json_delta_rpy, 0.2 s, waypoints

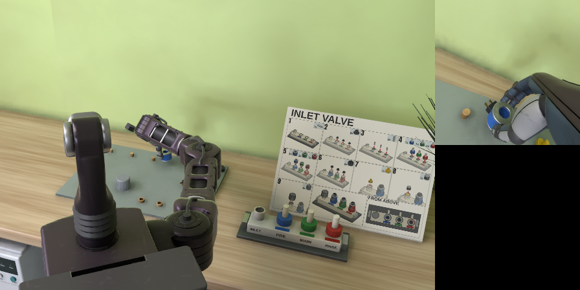R 708 -303 55, 23 -4 -97, 55 -82 16, 30, tips 12 18 104, 20 59 105, 5 60 104, -9 34 54, -18 33 49. Base. Camera -581 62 877, 79 -33 -51, -36 -93 5

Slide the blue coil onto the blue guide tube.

{"arm": {"position": {"x": -28.3, "y": -14.7, "z": 30.0}, "rotation": {"roll": 0.1, "pitch": 0.0, "yaw": 6.0}, "grip": 0.17, "thumb": {"thumb_x": 2.0, "thumb_y": 22.0, "thumb_z": -6.0}, "index": {"index_x": -1.0, "index_y": -12.0, "index_z": -3.0}, "middle": {"middle_x": 0.0, "middle_y": -10.0, "middle_z": -3.0}, "ring": {"ring_x": 0.0, "ring_y": 0.1, "ring_z": -1.9}, "little": {"little_x": 1.0, "little_y": 0.0, "little_z": -2.0}}}
